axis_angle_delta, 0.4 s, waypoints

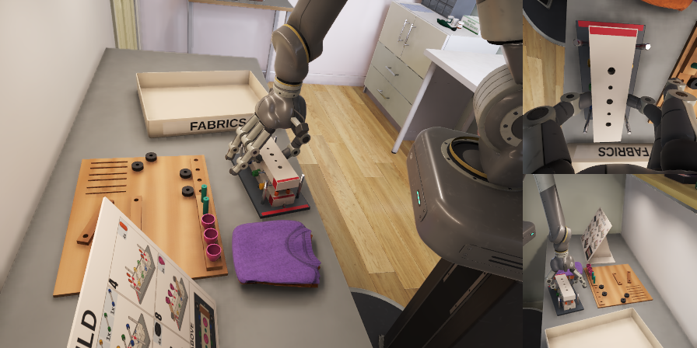R 438 -131 80, 3 2 -100, 82 57 3, 49, tips 0 -38 164, 30 103 174, 0 34 167, -30 94 176. Camera 368 574 588, 10 -77 -62, -96 -23 14

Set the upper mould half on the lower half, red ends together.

position: -0.1 0.0 -0.4; rotation: -0.78 -0.55 -0.29 0.2; gripper: 3.4; thumb: 0.0 2.9 -1.3; index: 0.0 0.5 -0.3; middle: 0.0 -4.3 -2.3; ring: 0.0 0.0 0.0
